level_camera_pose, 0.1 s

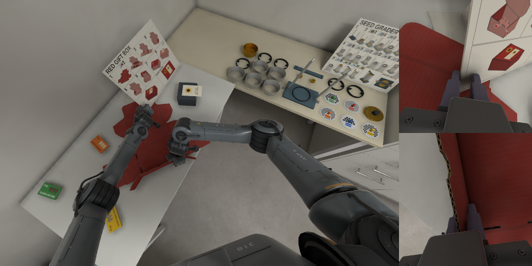R -128 780 148, -22 97 -12, -44 1 90, 11. L -325 772 462, -28 62 74, 81 -26 53, 21. Base. Camera 809, 0 93 36, 100 0 0
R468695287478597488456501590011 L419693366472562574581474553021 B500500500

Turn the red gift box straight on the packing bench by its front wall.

R471697281483596480455511589000 L416694367469562572580475555019
